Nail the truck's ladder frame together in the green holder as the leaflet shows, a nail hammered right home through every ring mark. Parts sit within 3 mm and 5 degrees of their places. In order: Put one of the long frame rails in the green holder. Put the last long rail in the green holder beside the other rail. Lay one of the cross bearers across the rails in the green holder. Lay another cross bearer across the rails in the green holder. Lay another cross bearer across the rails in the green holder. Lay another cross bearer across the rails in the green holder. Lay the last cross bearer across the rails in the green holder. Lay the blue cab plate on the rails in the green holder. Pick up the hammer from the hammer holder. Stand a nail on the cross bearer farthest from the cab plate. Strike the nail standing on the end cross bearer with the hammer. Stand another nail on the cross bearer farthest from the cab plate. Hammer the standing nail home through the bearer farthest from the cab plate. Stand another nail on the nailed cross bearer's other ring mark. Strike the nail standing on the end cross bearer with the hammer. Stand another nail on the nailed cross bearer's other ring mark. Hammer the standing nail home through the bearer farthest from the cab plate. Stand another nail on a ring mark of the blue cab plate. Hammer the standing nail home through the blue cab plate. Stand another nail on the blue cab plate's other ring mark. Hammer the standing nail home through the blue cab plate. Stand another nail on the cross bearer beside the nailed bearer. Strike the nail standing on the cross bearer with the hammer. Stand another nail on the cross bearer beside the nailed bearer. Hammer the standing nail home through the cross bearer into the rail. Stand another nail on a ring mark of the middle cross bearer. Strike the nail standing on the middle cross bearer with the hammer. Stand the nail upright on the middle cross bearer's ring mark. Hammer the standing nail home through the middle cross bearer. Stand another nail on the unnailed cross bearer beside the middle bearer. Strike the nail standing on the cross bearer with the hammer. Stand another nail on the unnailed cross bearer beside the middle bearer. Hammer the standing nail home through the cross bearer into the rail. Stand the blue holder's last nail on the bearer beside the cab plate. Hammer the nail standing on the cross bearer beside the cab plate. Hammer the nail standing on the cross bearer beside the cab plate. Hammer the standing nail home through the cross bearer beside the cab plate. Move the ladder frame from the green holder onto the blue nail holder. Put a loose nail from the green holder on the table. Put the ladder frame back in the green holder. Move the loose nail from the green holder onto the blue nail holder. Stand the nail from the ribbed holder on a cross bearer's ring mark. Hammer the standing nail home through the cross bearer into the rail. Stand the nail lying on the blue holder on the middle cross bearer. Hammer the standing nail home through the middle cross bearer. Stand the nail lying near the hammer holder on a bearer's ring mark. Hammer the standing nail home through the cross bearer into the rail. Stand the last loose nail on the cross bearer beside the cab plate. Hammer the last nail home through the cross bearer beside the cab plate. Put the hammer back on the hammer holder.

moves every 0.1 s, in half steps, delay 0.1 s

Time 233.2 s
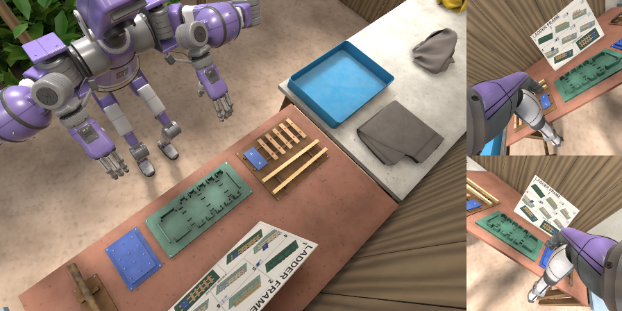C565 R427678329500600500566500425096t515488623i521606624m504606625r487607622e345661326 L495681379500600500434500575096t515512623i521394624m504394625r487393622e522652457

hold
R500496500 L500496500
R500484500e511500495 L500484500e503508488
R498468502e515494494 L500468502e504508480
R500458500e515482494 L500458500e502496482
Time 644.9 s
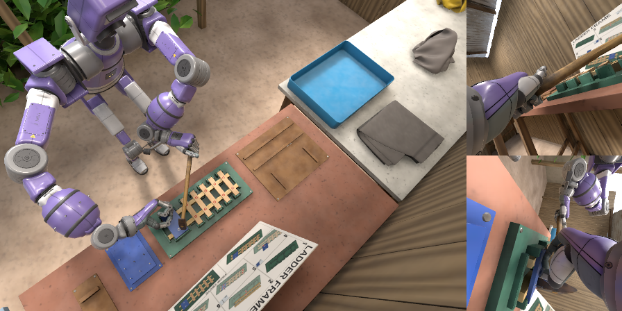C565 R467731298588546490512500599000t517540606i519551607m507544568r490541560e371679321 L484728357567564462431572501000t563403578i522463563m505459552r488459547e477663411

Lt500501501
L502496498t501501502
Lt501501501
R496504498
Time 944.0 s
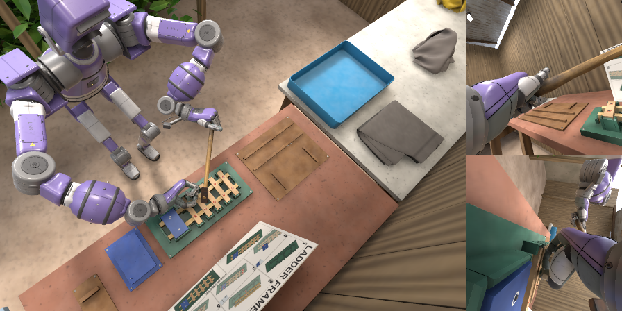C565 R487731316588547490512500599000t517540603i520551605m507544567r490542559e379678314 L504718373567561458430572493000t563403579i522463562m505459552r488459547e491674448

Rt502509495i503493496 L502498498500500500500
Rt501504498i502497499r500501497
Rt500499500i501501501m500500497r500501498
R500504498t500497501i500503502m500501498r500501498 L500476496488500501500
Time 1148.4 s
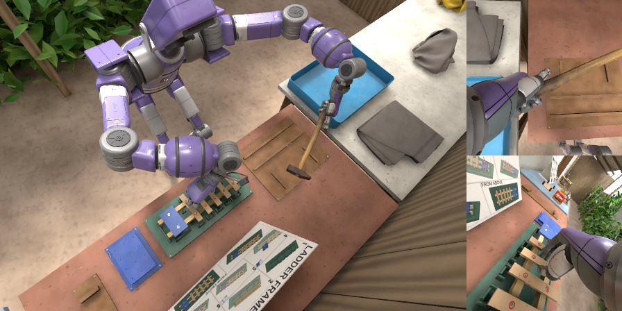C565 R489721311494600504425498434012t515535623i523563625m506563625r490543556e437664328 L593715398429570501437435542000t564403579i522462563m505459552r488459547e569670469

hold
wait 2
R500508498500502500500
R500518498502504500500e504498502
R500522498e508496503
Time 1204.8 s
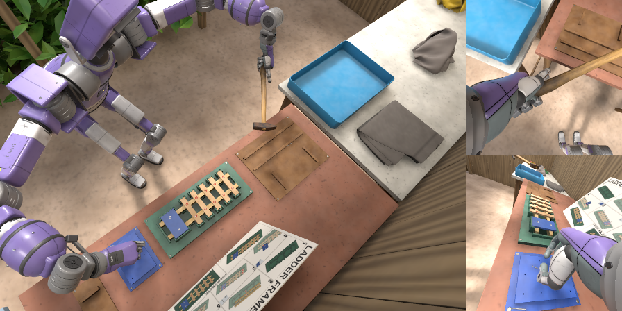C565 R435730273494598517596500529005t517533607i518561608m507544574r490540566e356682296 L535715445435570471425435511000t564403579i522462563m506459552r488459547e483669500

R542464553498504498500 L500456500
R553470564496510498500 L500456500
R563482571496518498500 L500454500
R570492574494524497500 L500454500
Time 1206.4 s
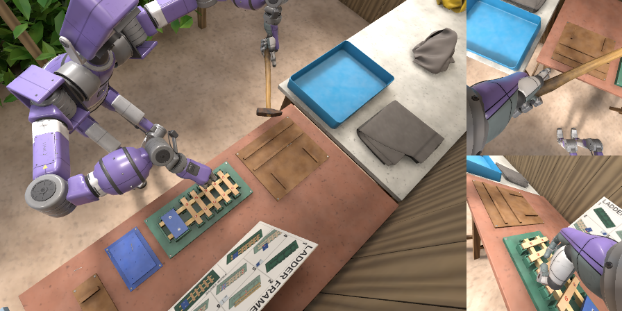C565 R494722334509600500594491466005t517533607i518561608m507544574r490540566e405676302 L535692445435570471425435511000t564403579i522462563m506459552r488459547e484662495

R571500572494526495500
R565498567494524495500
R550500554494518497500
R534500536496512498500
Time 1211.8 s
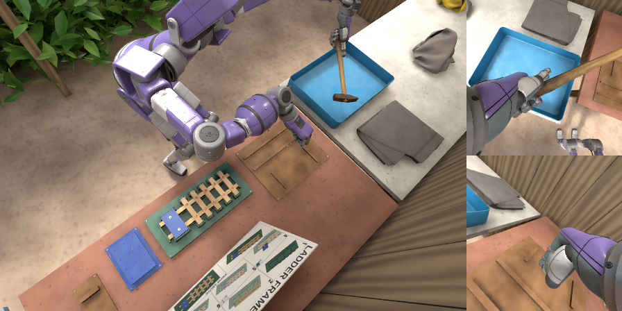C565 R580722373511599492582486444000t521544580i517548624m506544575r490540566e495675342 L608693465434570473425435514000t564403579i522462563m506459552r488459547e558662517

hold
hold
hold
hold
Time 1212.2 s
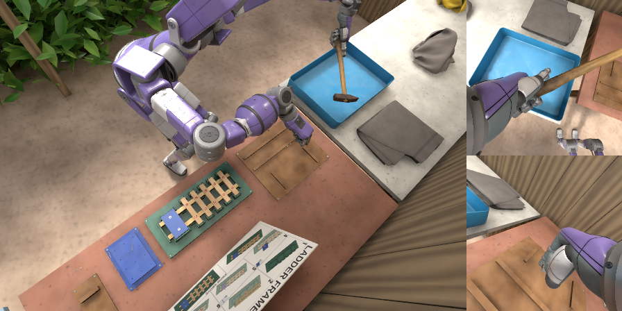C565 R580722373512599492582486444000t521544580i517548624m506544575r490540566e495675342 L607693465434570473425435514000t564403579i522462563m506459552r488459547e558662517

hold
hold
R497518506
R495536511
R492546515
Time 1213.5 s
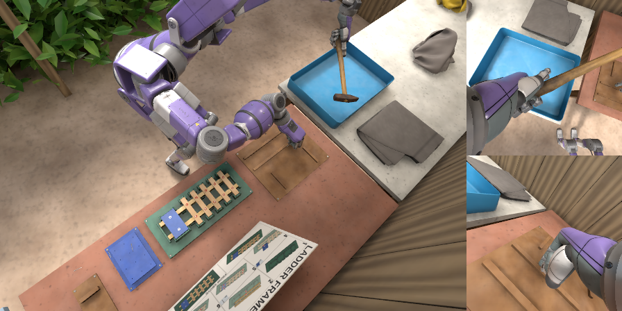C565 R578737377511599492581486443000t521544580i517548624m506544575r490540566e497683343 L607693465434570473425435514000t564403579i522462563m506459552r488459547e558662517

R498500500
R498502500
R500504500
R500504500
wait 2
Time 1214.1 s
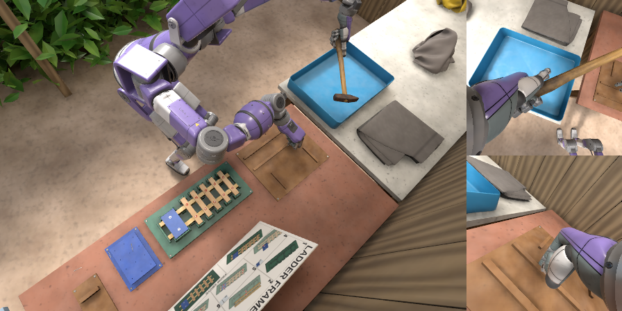C565 R578737377511599492581486443000t521544580i517548625m506544575r490540566e497683343 L607693465434570473425435514000t564403579i522462563m506459552r488459547e558662517

hold
hold
hold
R498502500
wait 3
R500502498i499499500
R502502496
R505502494
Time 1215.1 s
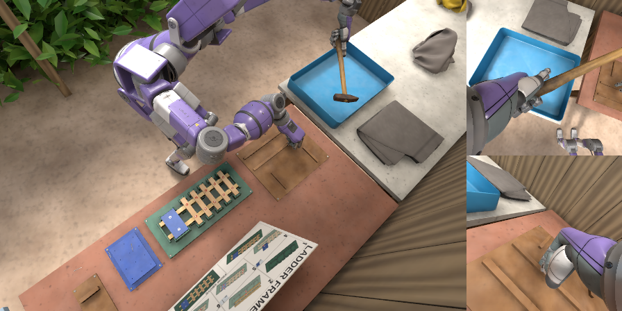C565 R578737377511599492581486443000t521544580i517547624m506544575r490540566e497684343 L607693465434570473425435514000t564403579i522462563m506459552r488459547e558662517

R505502494
R505502494
R505502494
R505502492
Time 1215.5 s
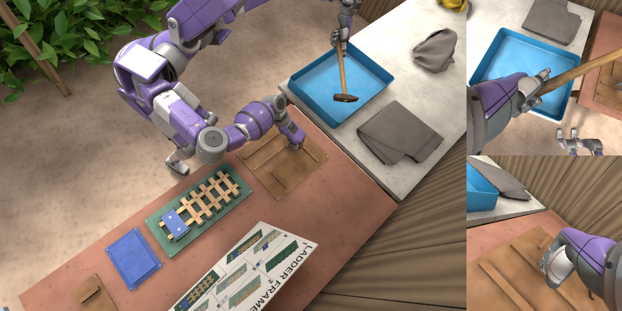C565 R579738376511599492581486443000t521544580i518545624m506544575r490540566e497684343 L607693465434570473425435514000t564403579i522462563m506459552r488459547e558662517

R505502494
R502502496i499503501
hold
Ri499504501
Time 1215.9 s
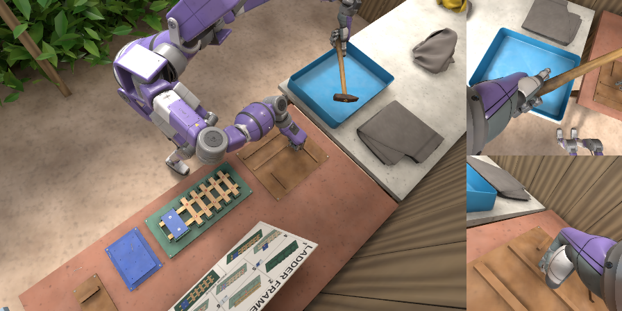C565 R579738375511599492581486443000t521544580i518545624m506544575r490540566e497684343 L607693465434570473425435514000t564403579i522462563m506459552r488459547e558662517

Ri499505502
R500502498
R502496496
R505488492i498505502
R507484487i499503501
R506484487i500499500
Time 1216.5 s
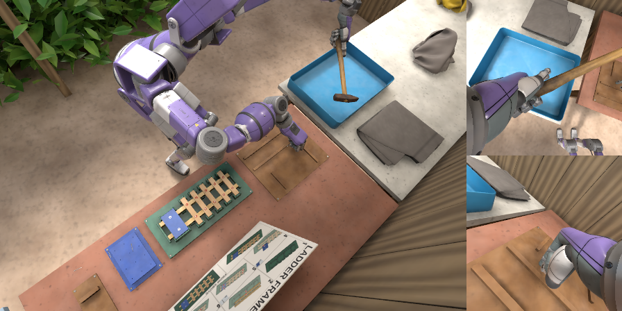C565 R580736374511599492581486443000t521544580i517550625m506544575r490540566e496683342 L608693465434570473425435514000t564403579i522462563m506459552r488459547e558662517

R503490490
hold
hold
hold
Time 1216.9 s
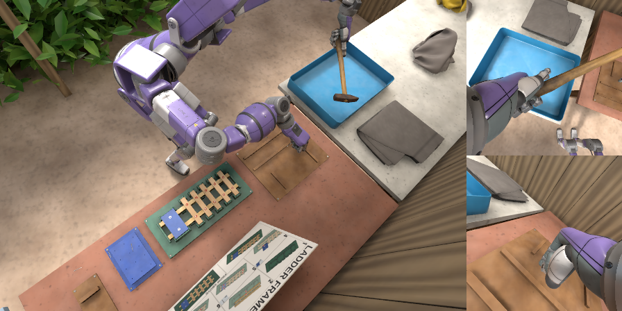C565 R581735372511599492581486443000t521544580i517548625m506544575r490540566e496682342 L607693465434570473425435514000t564403579i522462563m506459552r488459547e558662517

R502486496502504500500
R507474491504508498500
R514476483506514499500
R519488476510522499500e507492507
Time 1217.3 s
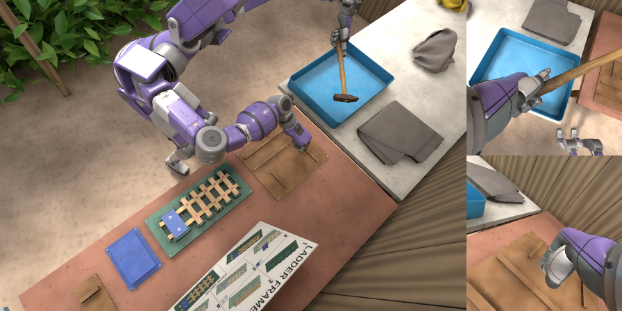C565 R582731370511599494578488438000t521544580i517548625m506544574r490540566e496681342 L607693465434570473425435514000t564403579i522462563m506459552r488459547e558662517

R523496474512524497500
R521496476512522497500
R516496480508518499500
R509498487504512498500
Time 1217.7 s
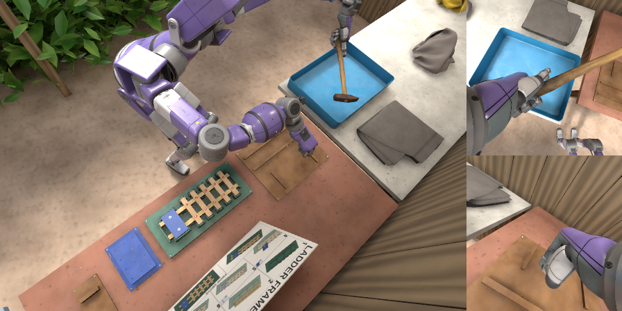C565 R587730365512599501566493426000t521544580i517548625m506544574r490540566e499681345 L607693465434570473425435514000t564403579i522462563m506459552r488459547e558662517

R505500494502506498500
R502500498
hold
R500500500500500500500
hold
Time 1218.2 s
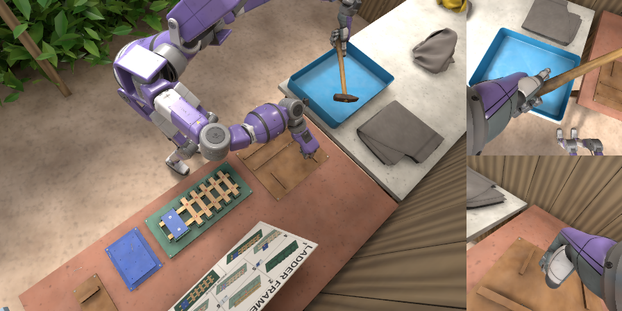C565 R587730364512599502564493424000t521544580i517548625m506544574r490540566e499681345 L607693465434570473425435514000t564403579i522462563m506459552r488459547e558662517

Rt500500508i499508502
Rt498492529i497527504
Rt496468542i498542502
Rt495449534i498542499
Rt497455515i501533495
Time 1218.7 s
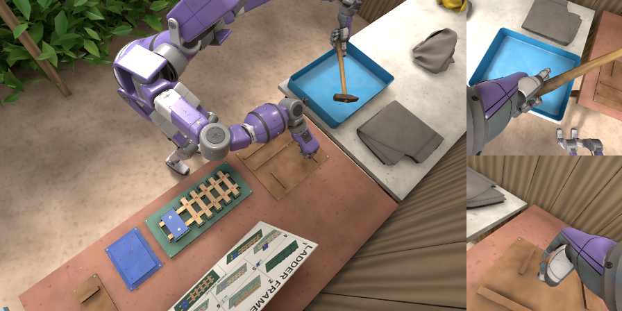C565 R587730364512599502564493424034t517517623i515587628m506544575r490540566e499681345 L607693465434570473425435514000t564403579i522462563m506459552r488459547e558662517

Rt498472500
Rt499488498i501508498
hold
hold
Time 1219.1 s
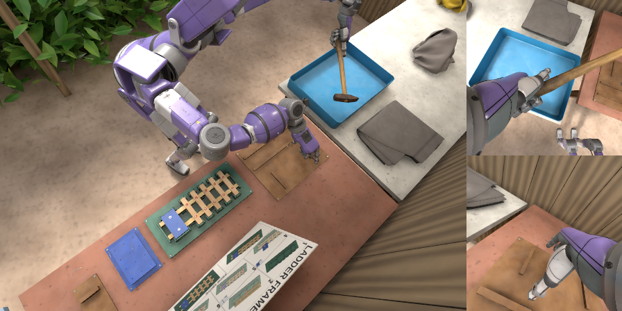C565 R587730364513599502564493424071t515488623i515606624m506544575r490540566e499681345 L607693465434570473425435514000t564403579i522462563m506459552r488459547e558662517

Rt500499500
hold
hold
hold
hold
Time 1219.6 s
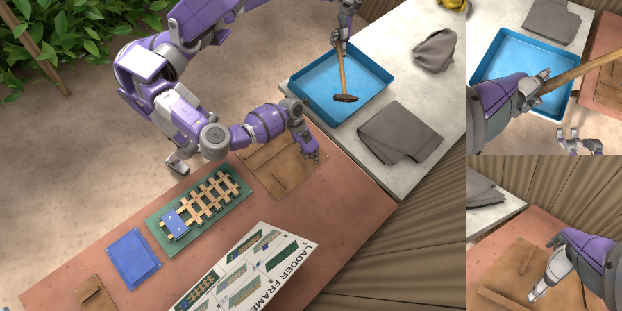C565 R587730364513599502564493424072t515487623i515605624m506544575r490540566e499681345 L607693465434570473425435514000t564403579i522462563m506459552r488459547e558662517

R494506495500510500500
R489514491500520500500
R487516491500520500500
R489516493500518500500
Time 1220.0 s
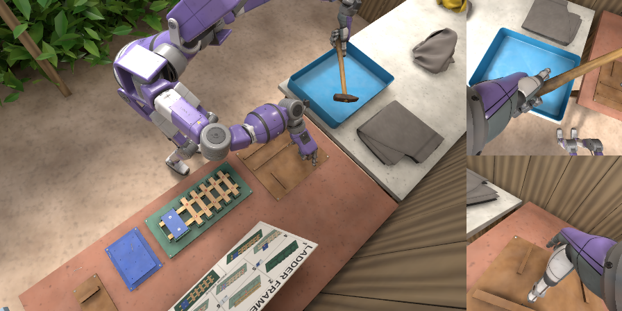C565 R586732363513599500556493417072t515488623i515605624m506544575r490540566e499683345 L607693465434570473425435514000t564403579i522462563m506459552r488459547e558662517

R492516495500512500500
R496516500
R498510500
hold
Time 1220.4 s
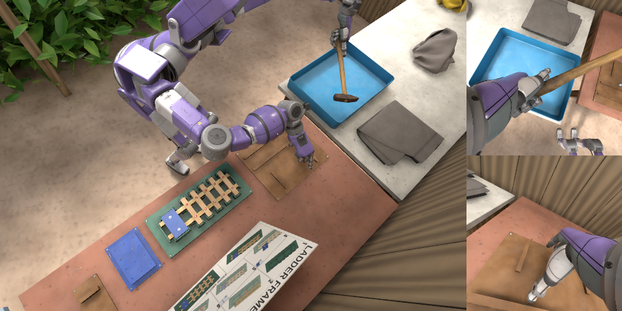C565 R585735362513599500551493414072t515488623i515605624m506544575r490540566e500685346 L607693465434570473425435514000t564403579i522462563m506459552r488459547e558662517

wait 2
R500500502
R498500502
R498500504
hold
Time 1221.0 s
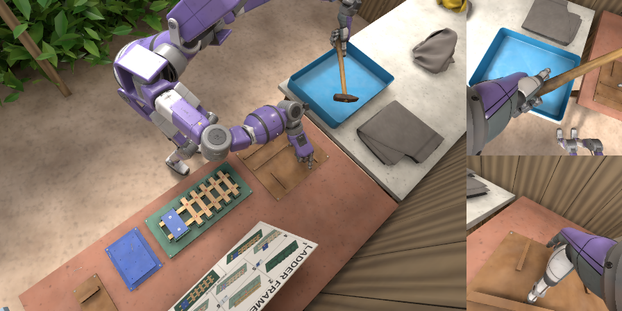C565 R584735363513599500551493414072t515488623i515605624m506544575r490540566e500685346 L607693465434570473425435514000t564403579i522462563m506459552r488459547e558662517

R498500502
R498500502
R498500502
hold
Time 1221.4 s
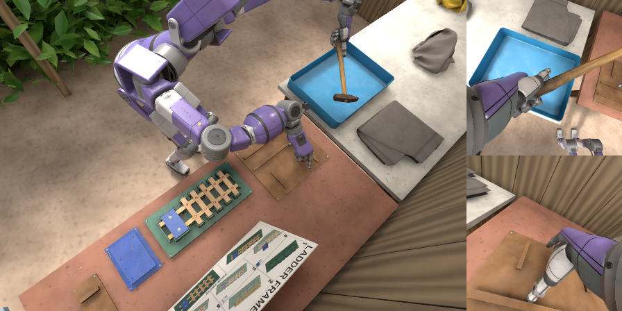C565 R584735363513599500551493415072t515488623i515605624m506544575r490540566e500685346 L607693465434570473425435514000t564403579i522462563m506459552r488459547e558662517

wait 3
R500502500
R500504502
Re502494502
R498502500
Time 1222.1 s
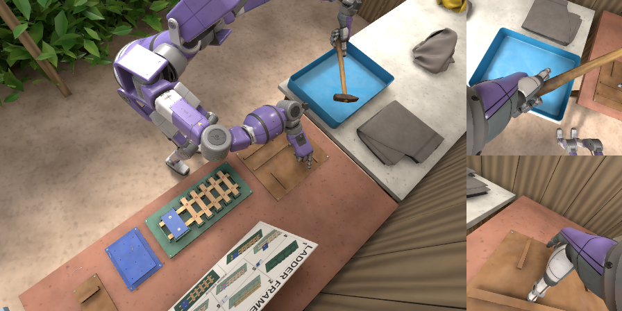C565 R584736363513599500551493414071t515488623i515605624m506544575r490540566e500684346 L607693465434570473425435514000t564403579i522462563m506459552r488459547e558662517

R500502500
R500504500
hold
R498502500
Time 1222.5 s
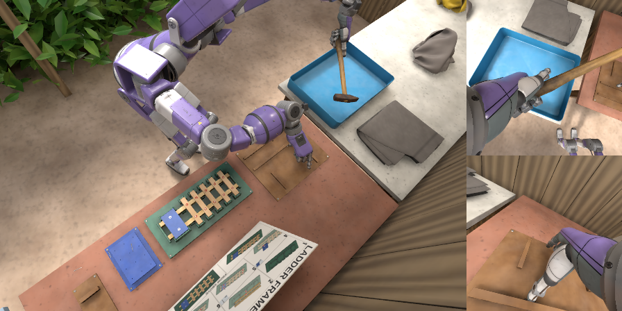C565 R584736363513599500551493414071t515488623i515605624m506544575r490540566e500684346 L607693465434570473425435514000t564403579i522462563m506459552r488459547e558662517

R498502500
R500504500
hold
Rt500499500
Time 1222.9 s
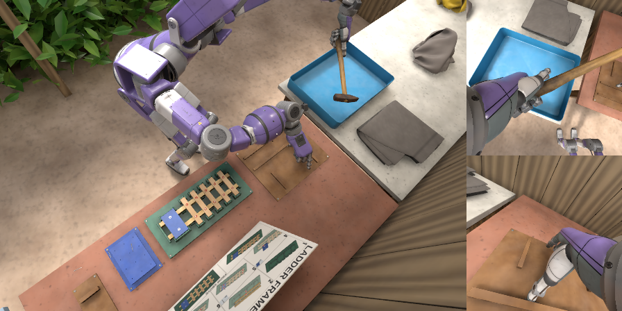C565 R584737363513599500551493414071t515488623i515605624m506544575r490540566e500685346 L607693465434570473425435514000t564403579i522462563m506459552r488459547e558662517

hold
hold
R500502500
R502502498t500498500
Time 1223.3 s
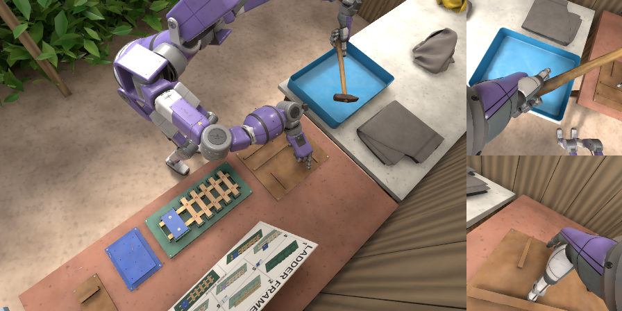C565 R584737363513599500551493414071t515488623i515605624m506544575r490540566e500685346 L607693465434570473425435514000t564403579i522462563m506459552r488459547e558662517

R502502496
R505502494
R505502492
R505502492t501502501
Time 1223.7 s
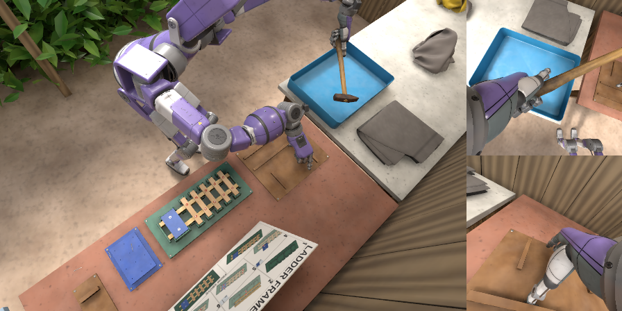C565 R585737362512599500552494415074t515485622i515605624m506544575r490540566e500685346 L607693465434570473425435514000t564403579i522462563m506459552r488459547e558662517

R507502493t501503501
R507500493
R507500493t500504501
R507500491t502504501
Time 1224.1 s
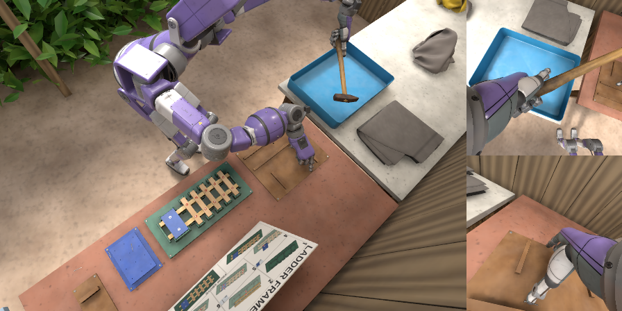C565 R586737360512599500551494415073t516486622i515605624m506544575r490540566e500685346 L607693465434570473425435514000t564403579i522462563m506459552r488459547e558662517

R507500491
R507502493t501504501
Rt500503501
R500502498t499503501
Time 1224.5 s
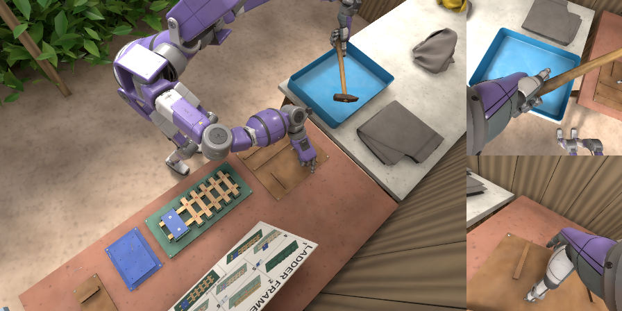C565 R588737359512599500551494414072t517487623i515605624m506544575r490540566e500685347 L607693465434570473425435514000t564403579i522462563m506459552r488459547e558662517

Rt499503500
Rt498504500
Rt498505501
hold
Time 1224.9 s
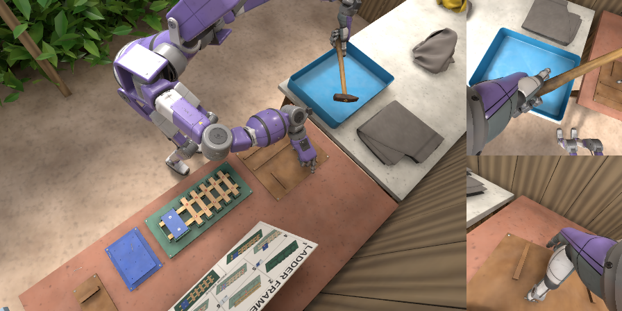C565 R587737359513599500551494414071t516489622i515605624m506544575r490540566e500685347 L607693465434570473425435514000t564403579i522462563m506459552r488459547e558662517

Rt498503501
hold
Rt498503500
hold
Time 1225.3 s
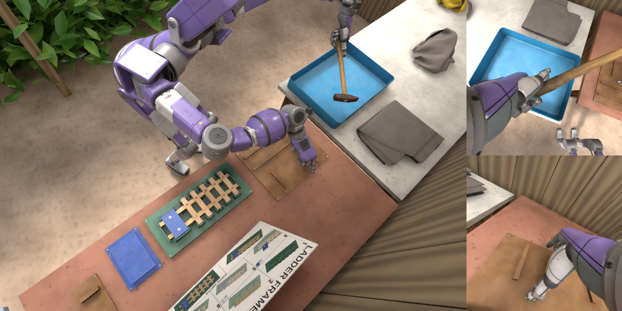C565 R587737359513599500551494414070t516489623i515605624m506544575r490540566e500685347 L607693465434570473425435514000t564403579i522462563m505459552r488459547e558662517

hold
Rt498503501
hold
hold
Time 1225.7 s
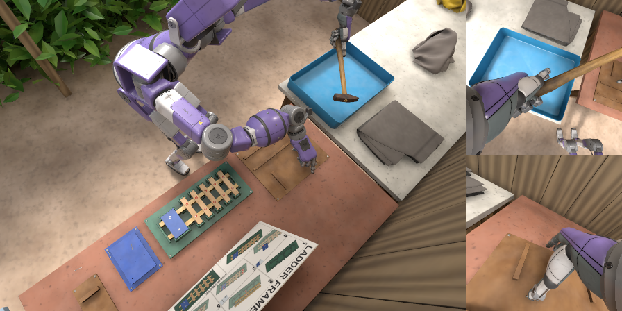C565 R587737359513599500551494414069t515490623i515605624m506544575r490540566e500685347 L607693465434570473425435514000t564403579i522462563m506459552r488459547e558662517

hold
hold
Rt499502500
hold
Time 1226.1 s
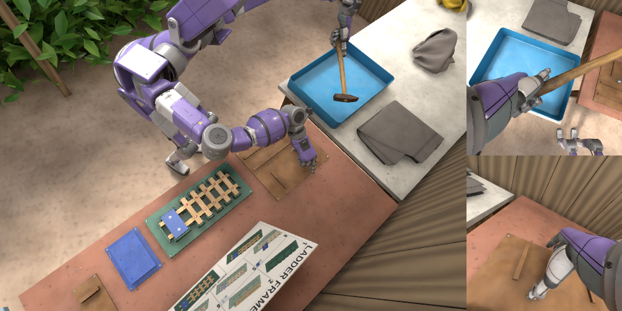C565 R587737359513599500551494414069t515491623i515605624m506544575r490540566e500685347 L607693465434570473425435514000t564403579i522462563m506459552r488459547e558662517

hold
hold
hold
hold
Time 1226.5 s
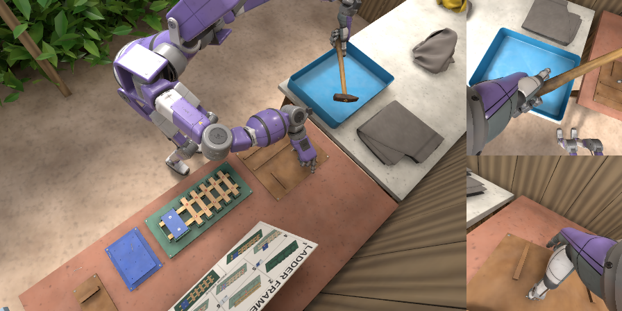C565 R587737359512599500551494414069t515491623i515605624m506544575r490540566e500685347 L607693465434570473425435514000t564403579i522462563m506459552r488459547e558662517

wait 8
Rt500501500
hold
hold
hold
hold
hold
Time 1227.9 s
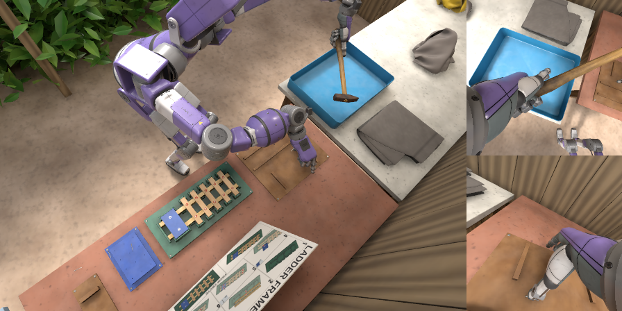C565 R587737359512599500551494414069t516490623i515605624m506544575r490540566e500685347 L607693465434570473425435514000t564403579i522462563m506459552r488459547e558662517

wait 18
Rt499502500
hold
hold
hold
hold
hold
hold
hold
hold
hold
hold
hold
Rt500501501
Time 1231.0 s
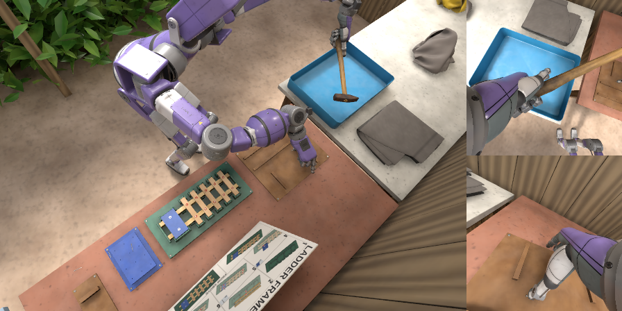C565 R587737359512599500551494414069t515491622i515605624m506544575r490540566e500685347 L607693465434570473425435514000t564403579i522462563m506459552r488459547e558662517

hold
hold
hold
Rt500501500
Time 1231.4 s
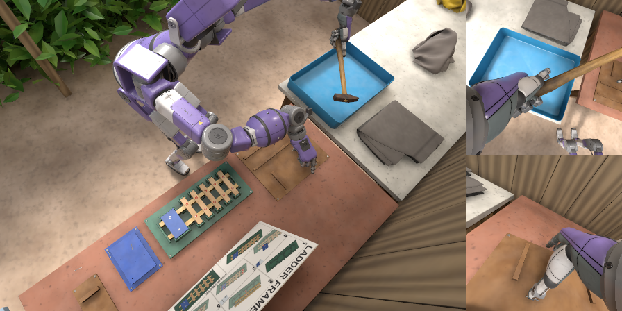C565 R587737359513599500551494414069t515491623i515605624m506544575r490540566e500685347 L607693465434570473425435514000t564403579i522462563m506459552r488459547e558662517

hold
hold
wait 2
Rt500501500
hold
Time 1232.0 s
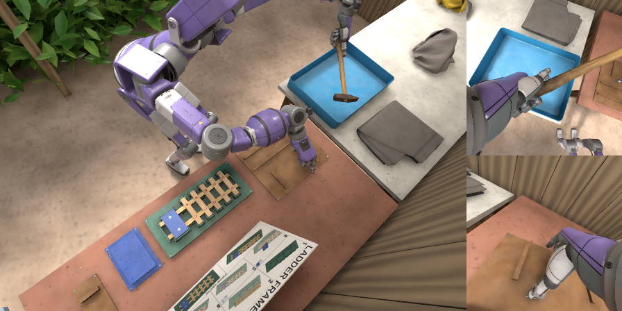C565 R587737359512599500551494414069t516491623i515605624m506544575r490540566e500685347 L607693465434570473425435514000t564403579i522462563m506459552r488459547e558662517

hold
R496502496498510500500t500502500
R491502491498522500500
R489502489498530500500
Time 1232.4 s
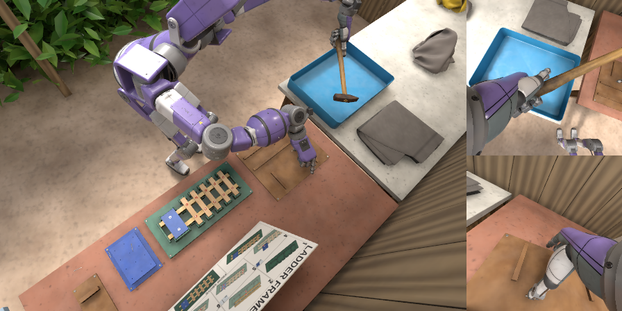C565 R587737358512599499545494411068t516492623i515605624m506544575r490540566e501685347 L607693465434570473425435514000t564403579i522462563m506459552r488459547e558662517

R487502487498532500500
R485502486498530500500
R485502488496530500500
R485502488496532500500
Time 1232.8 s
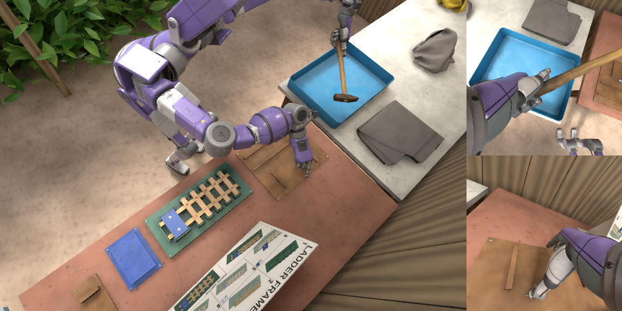C565 R584737355512599496523493403068t516492623i515605624m506544575r490540566e503686350 L607693465434570473425435514000t564403579i522462563m506459552r488459547e558662517

R485502490498532500500
R483502490498532500500
R483502492498530502500
R483502494498530502500
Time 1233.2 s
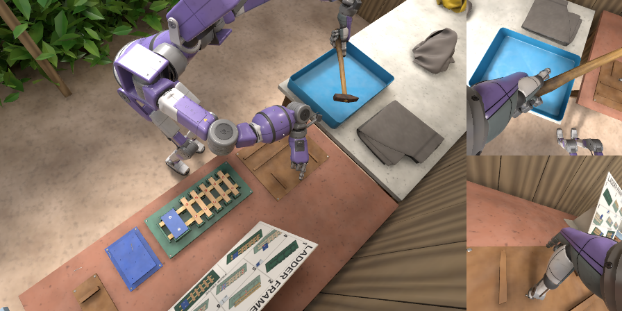C565 R580737353510599493500492400068t516492623i515605624m506544575r490540566e505687353 L607693465434570473425435514000t564403579i522462563m506459552r488459547e558662517

R483502494496530502500
R481502494496532500500t499501501
R480502496498532500500
R480502496498532502500
